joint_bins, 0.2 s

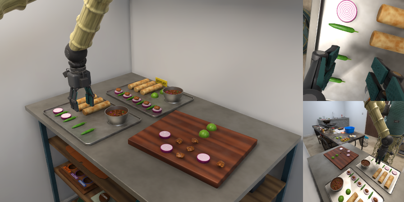R joints 111 14 38 105 -78 -41 2, 672 -24 92, 0 0 -100, 96 -28 0, 61. Torso joints 800. Base. Camera -115 -866 639, 77 48 -43, 53 -85 0

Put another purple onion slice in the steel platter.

131 143 122 131 126 129 116 138 128 128 128 128
